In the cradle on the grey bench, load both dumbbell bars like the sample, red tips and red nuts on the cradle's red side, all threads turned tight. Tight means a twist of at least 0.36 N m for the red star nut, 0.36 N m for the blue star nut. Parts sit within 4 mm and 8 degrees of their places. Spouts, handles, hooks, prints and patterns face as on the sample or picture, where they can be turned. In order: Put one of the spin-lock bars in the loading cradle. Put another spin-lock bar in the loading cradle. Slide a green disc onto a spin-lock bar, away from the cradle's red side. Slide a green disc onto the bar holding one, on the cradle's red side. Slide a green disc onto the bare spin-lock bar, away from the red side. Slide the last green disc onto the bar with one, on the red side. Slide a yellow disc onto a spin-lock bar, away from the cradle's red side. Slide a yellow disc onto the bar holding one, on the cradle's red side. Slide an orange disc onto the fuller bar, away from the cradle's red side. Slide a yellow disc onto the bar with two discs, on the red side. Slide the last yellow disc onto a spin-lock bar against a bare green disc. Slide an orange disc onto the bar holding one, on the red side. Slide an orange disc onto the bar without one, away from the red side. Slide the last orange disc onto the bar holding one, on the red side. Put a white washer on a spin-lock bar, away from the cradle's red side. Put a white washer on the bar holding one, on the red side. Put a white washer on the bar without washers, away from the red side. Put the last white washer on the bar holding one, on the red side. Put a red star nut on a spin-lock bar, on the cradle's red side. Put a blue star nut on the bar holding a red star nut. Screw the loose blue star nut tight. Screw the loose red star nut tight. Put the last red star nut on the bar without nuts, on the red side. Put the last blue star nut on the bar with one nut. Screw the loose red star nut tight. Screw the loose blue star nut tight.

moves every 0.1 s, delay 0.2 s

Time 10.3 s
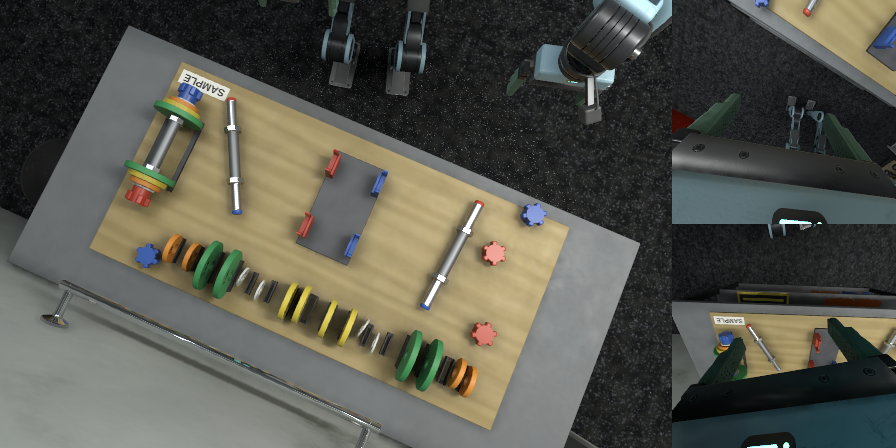C583 R479709371500600501599500485110e421690405 L587715334500600500401500514110e629683394

hold
R500497500 L500497500
R500491501e501491502 L500491501e498489503
R500483502e501482504 L500482502e497479506
R500477502499500500500e502478504 L500476502499500500500e496476505
R500474500e504478504 L500474500e495477503
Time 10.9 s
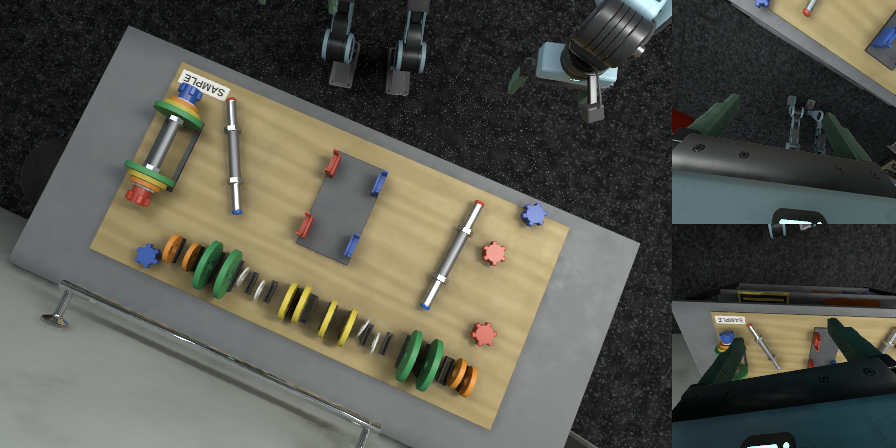C583 R479705371500600501599500485110e421686406 L587711335500600500401500515110e628679396

R500476499e504478503 L500477499e495478502
R500480499e502479503 L500480499e497479502
R500480500e502479503 L500480500e497479502
R500480500e502480503 L500480500e497480502
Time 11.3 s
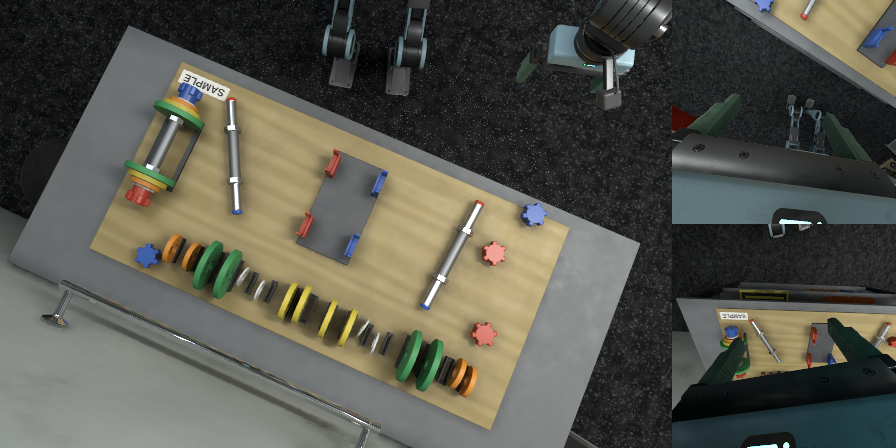C583 R479694372500600500599500485110e423677407 L587700335500600499401500515110e627669397

R500482500e502481502 L500482499e498481501
R500485499e500482502 L500486499e499482500
R500492498501500500500e499487501 L500493499e500487500
L500499499501500500500
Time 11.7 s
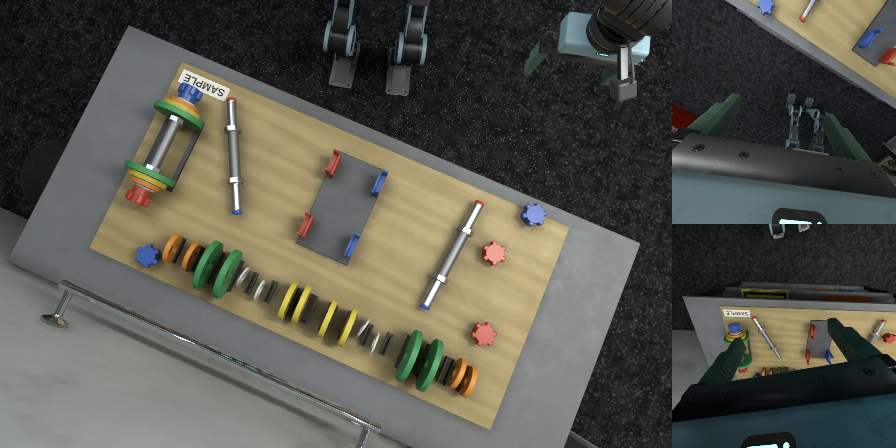C583 R479686371500600500599500486110e423668409 L587692335500600499401500515110e626660398

R500501499
hold
L500498500
hold
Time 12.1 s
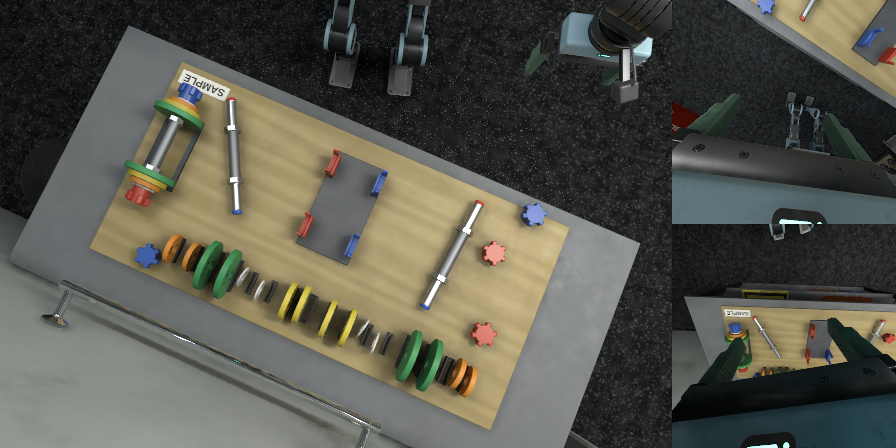C583 R479686371500600501599500485110e423667408 L587692334500600501401500515110e626659397

B502501499
B507506495
B514512490
B521517484
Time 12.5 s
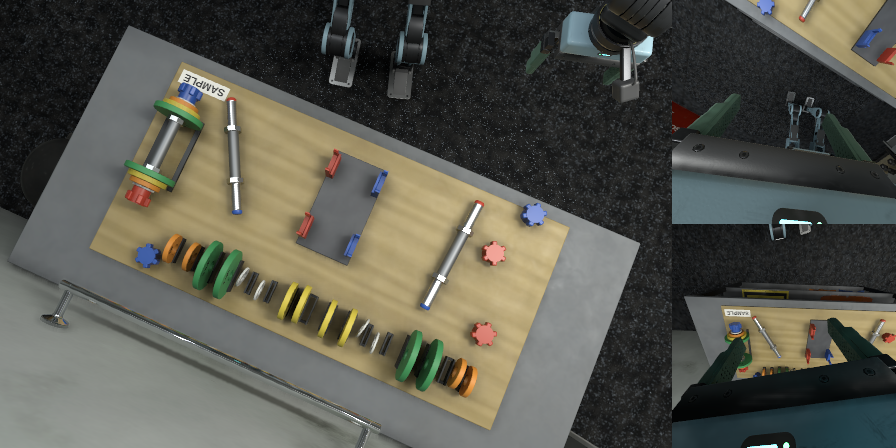C583 R479685371500600501599500485110e424667408 L587691333500600500401500515110e626659395

B528522480
B533527476
B537530473
B540532470
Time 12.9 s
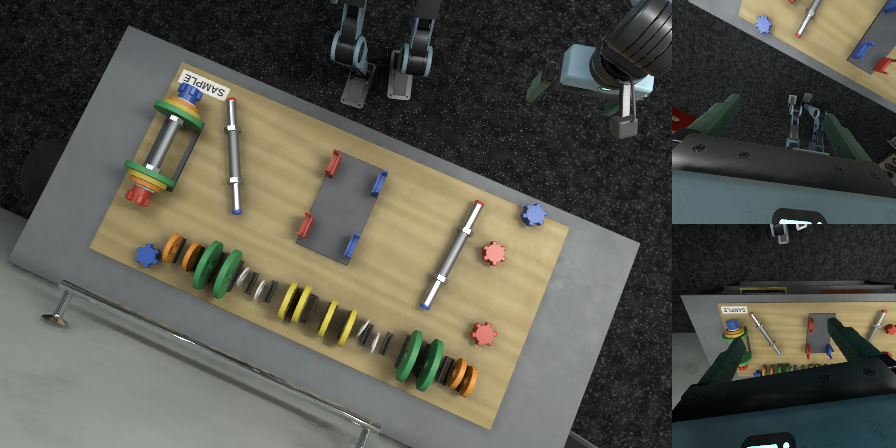C583 R481686360500600501598500479110e428667401 L586692317500600500402500521110e629659377

B542533469
B542533469
B541532470
B538530472
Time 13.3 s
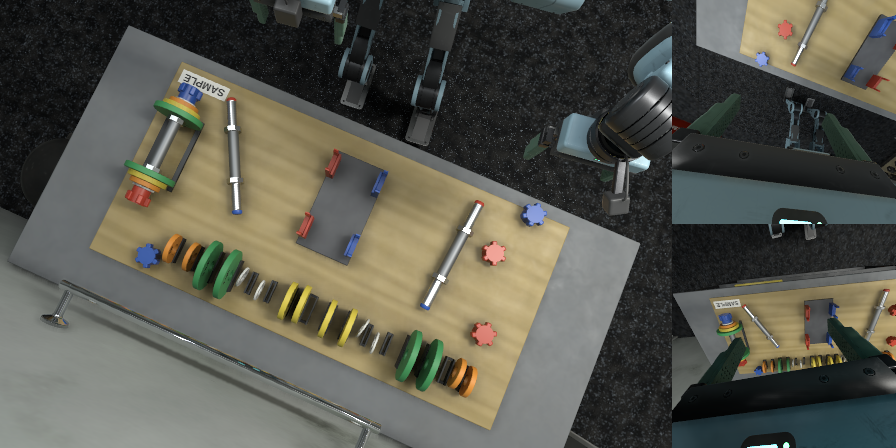C583 R483686345500600501595500470110e433667391 L584692291500600500405500530110e631659347

B535527475
B530523479
B523519483
B516514488
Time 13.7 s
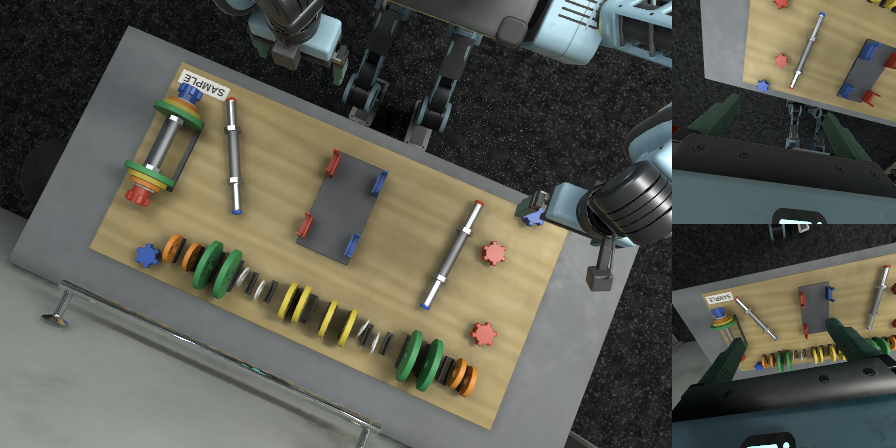C583 R483686331500600501593500463110e437667381 L579692270500600501407500537110e631659322

B509508493
hold
hold
hold
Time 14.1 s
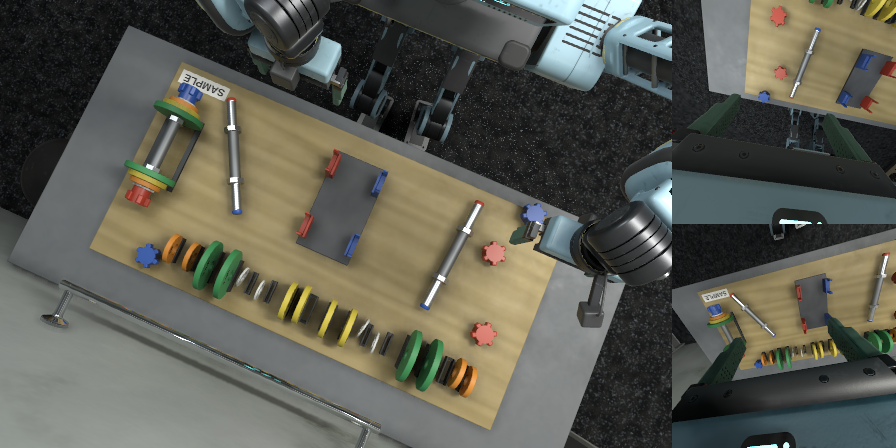C583 R483686327500600501592500460110e439667378 L578692263500600501408500540110e631659314

hold
hold
hold
hold
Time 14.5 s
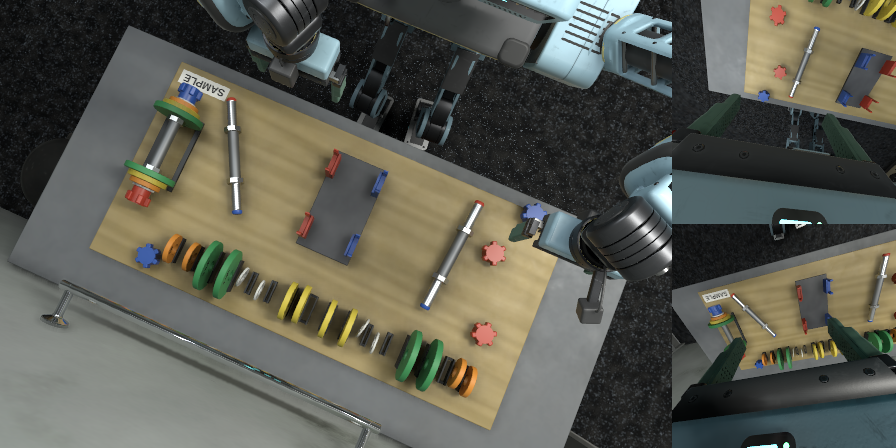C583 R483686327500600501592500460110e438667378 L578692264500600500408500540110e631659315

hold
hold
L503500499500499500500
L508499499499498500500
L515499499498497500500
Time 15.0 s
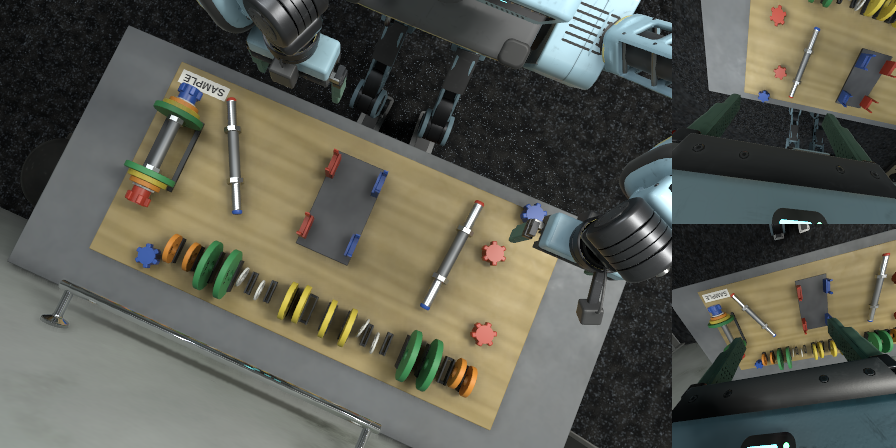C583 R483686327500600501592500460110e439667378 L578692264500600500408500539110e631659315

L522499499498495501500
L528499499498493501500e521502511
L533500499497492501500e524502514
L537501501496491502500e529505515
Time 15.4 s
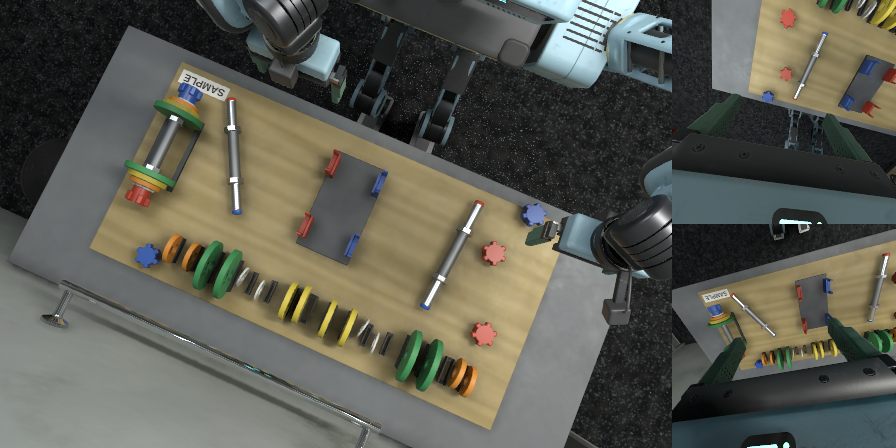C583 R483686327500600501592500460110e438667378 L587691263499600497405500532110e638660318

L540504502497491502500e532509516
L542508503497490503500e534513516
L542512504498490504500e536518517
L540517506498491504500e536522517
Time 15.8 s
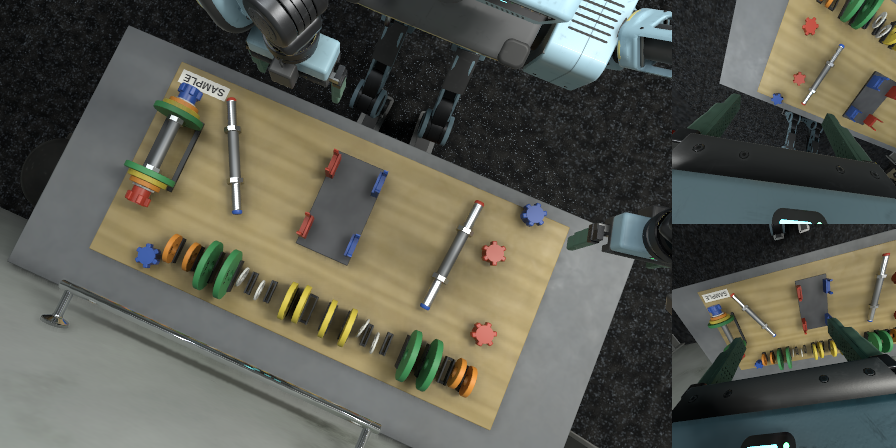C583 R483686327500600501592500460110e438667378 L604693264496600492402498518110e653664325

L536522507498491505500e535526516
L531526508499492506500e534531514
L524529508500494506500e531535511
L515532507500496507500e527538507
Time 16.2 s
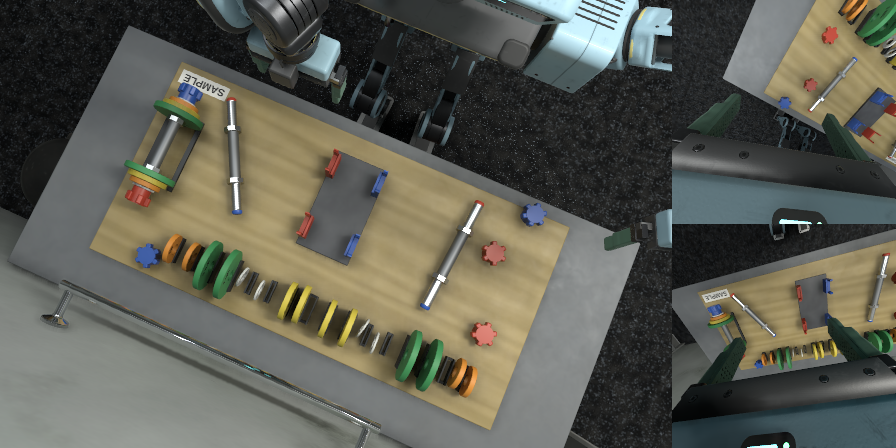C583 R483685327500600501592500460110e439667378 L621703267489599488401490505110e668676332

L506534507499498507500e523541504
L497534507499500507500e519542501
L488533507499501507500e513541496
L480530507499503508500
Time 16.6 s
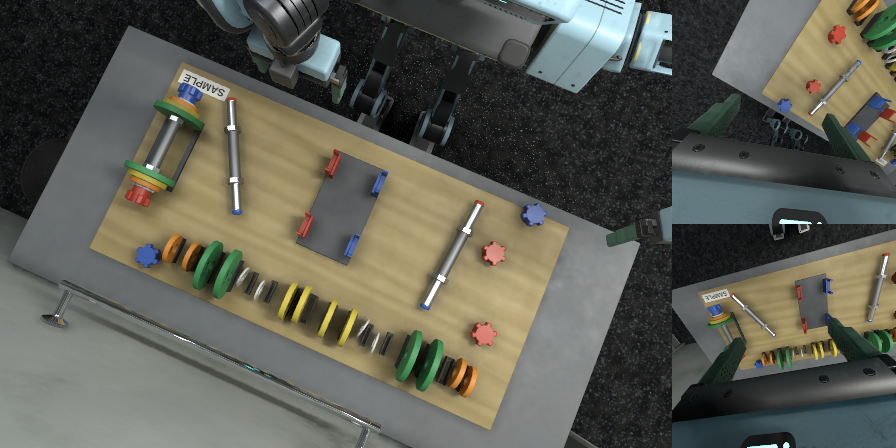C583 R483686327500600501592500460110e439667378 L624718270479597486402479502110e679694334

L473526507499505507500
L468522507498506507500e499535485
L465518509497507506500e495537483
L463514510496508506500e492533481
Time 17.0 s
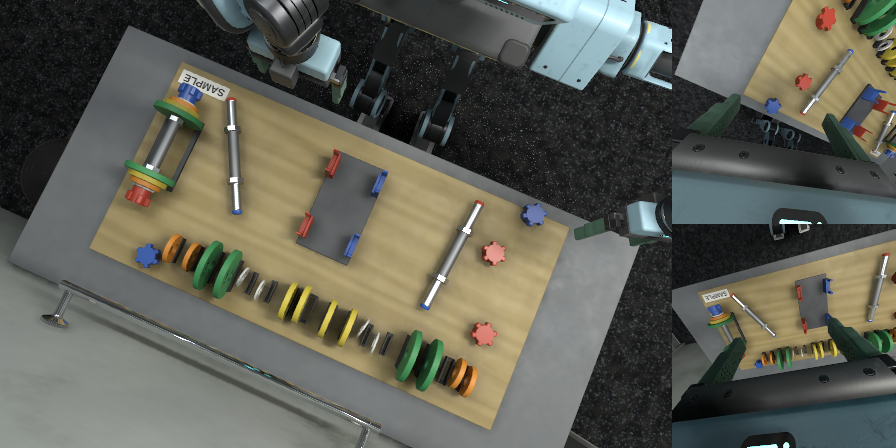C583 R483685327500600501592500460110e439667378 L613730273467593485406468508110e681711330

L464510510496508505500e490526480
L464507510496509505500e487520480
L466503511496508504500e487516481
L470502511496507503500e489514484
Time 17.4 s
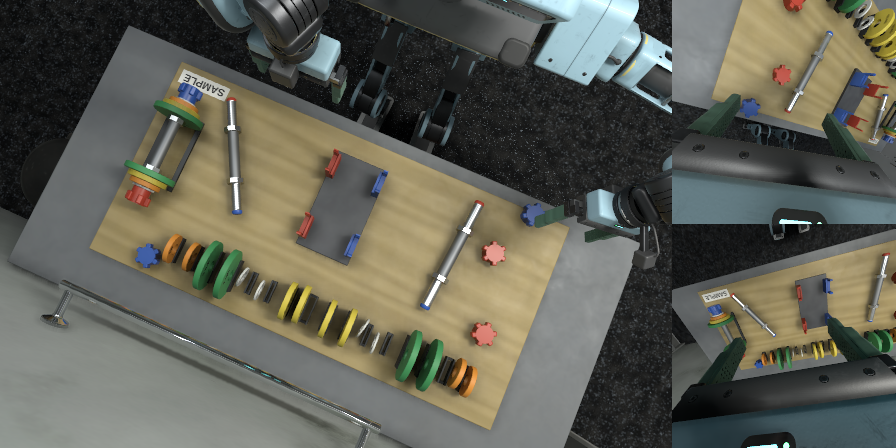C583 R483686327500600501592500460110e438667378 L596734278458589484410462523110e677724321

L474501510497507503500e488510485
L479500509497506503500e492507490
L485499507498504502500e493504492
L490499505499502501500
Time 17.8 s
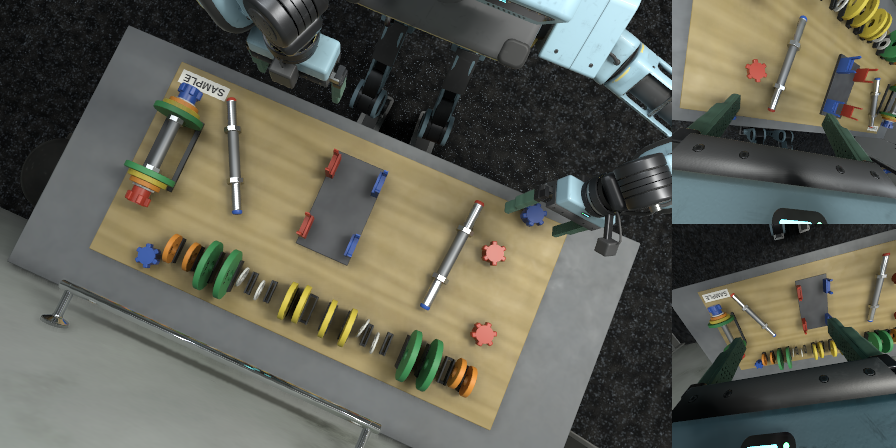C583 R483686327500600501592500460110e439667378 L585735282453587484415460534110e672728314

L494500503499501501500
hold
hold
R497504500500505500500 L500499499501501499500
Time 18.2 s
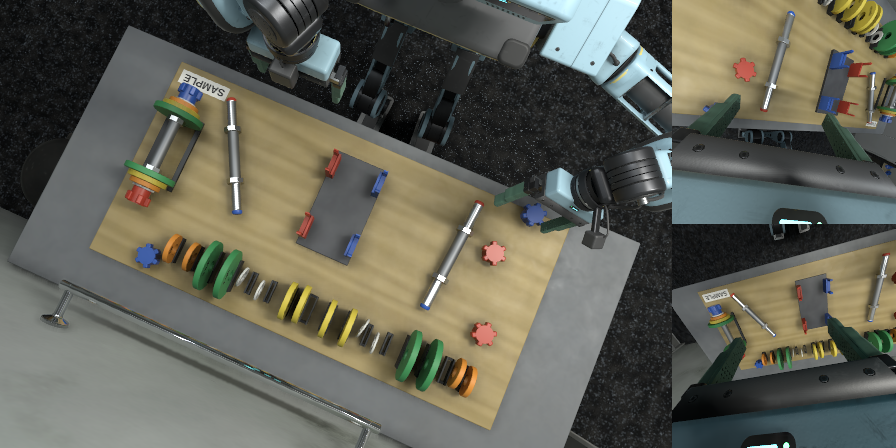C583 R483686327500600501592500460110e439667378 L582735283451586484416459536110e670729313

R492509499500512500460 L498500498502501498460
R486521498500523500460 L494505496503502495460
R481532498500532500460e483510514 L491511494505503491460
R476539498500538500460e481511517 L487516492508504488460e467509472
